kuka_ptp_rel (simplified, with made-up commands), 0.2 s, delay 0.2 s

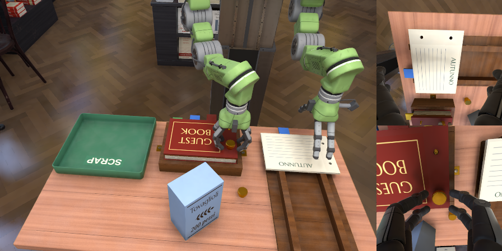R joints -21 -10 60 64 116 152 47, 472 -51 944, 0 0 -100, 1 100 0, 40, tips 18 -28 146, 18 28 146, -18 27 146, -18 -28 147. L joints 1 -32 83 65 67 -157 -111, 436 204 978, 0 0 -100, 100 4 0, 126, tips 18 100 127, 18 -102 129, -18 -102 129, -18 102 129. Torso joints 762. Base. Camera 1090 -114 1609, -71 -9 -69, -12 99 0

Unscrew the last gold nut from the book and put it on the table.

R: PTP_REL {A1 0.72, A2 -0.77, A3 0.39, A4 0.34, A5 0.42, A6 0.12, A7 24.82}
R: GRIP(40.4)
L: PTP_REL {A1 -0.01, A2 0.06, A3 -0.10, A4 0.01, A5 -0.06, A6 0.06, A7 -0.05}
